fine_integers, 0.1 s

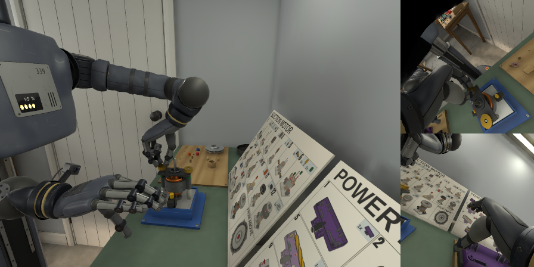R 413 -125 126, 76 11 -64, 65 -3 76, 96, tips 15 -12 123, 21 106 124, 4 106 125, -13 107 122, -28 104 102. L 388 80 141, 0 1 -100, 99 -15 0, 8, tips 18 -36 124, 23 -57 124, 6 -61 125, -10 -40 63, -21 -39 57. Base. Camera 561 -421 372, -12 95 -28, 99 12 -1
41337,-12504,12561,17221,17545,9135,9600,1496,-1207,12305,2111,10569,12422,395,10636,12531,-1255,10674,12161,-2816,10439,10221,38760,7974,14062,-23803,-20453,-97,787,1751,-3604,12379,2296,-5671,12437,649,-6110,12538,-996,-3989,6320,-2095,-3913,5706,0,0,0

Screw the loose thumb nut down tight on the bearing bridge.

41364,-12431,12596,17211,17558,9129,9600,1492,-1200,12307,2112,10562,12425,393,10631,12533,-1256,10666,12164,-2816,10434,10224,38831,7858,14350,-21724,-22645,-3,0,1993,-7002,10628,2055,-4216,11784,533,-4257,11581,-1000,-3995,6089,-1998,-3912,5449,-7,0,1
